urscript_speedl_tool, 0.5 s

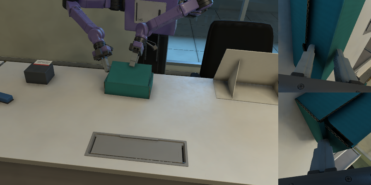R -147 654 1213, 33 70 -63, 85 -51 -12, 0. L -10 629 1228, -27 76 -60, -11 -64 -76, 39. Base. Camera 1483, 2 55 84, 100 -4 0

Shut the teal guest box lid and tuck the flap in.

speedl(in_tool([0.000, 0.000, 0.000, 0.00, 0.00, 0.00]), a=5) # right
rq_move(255) # right
speedl(in_tool([0.002, -0.002, 0.003, 0.18, 0.00, -0.03]), a=5) # left
rq_move(152) # left
set_base([0.000, 0.000, 0.000])
